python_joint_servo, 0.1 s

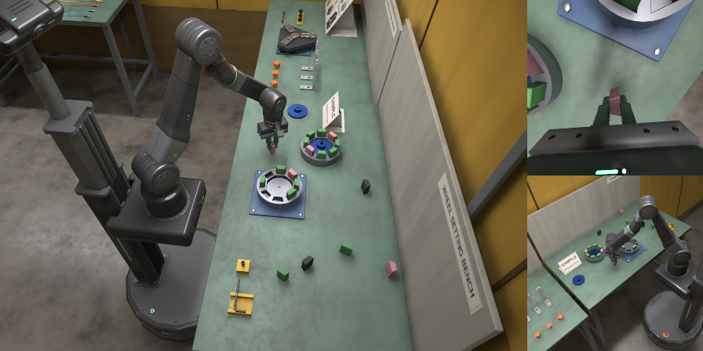R joints -49 39 95 0 46 109, 411 300 916, 0 0 -100, -87 -49 0, 17. Torso joints 478. Base. Camera 508 -704 1949, -8 63 -77, 99 13 0
arm.servo_j([-0.847, 0.677, 1.658, 0.002, 0.804, 1.907])
arm.gripper.move(0.017)
torso.move(0.478)
base.move(0.000, 0.000, 0.000)

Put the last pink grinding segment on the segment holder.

arm.servo_j([-0.819, 0.574, 1.655, 0.002, 0.912, 1.828])
arm.gripper.move(0.000)
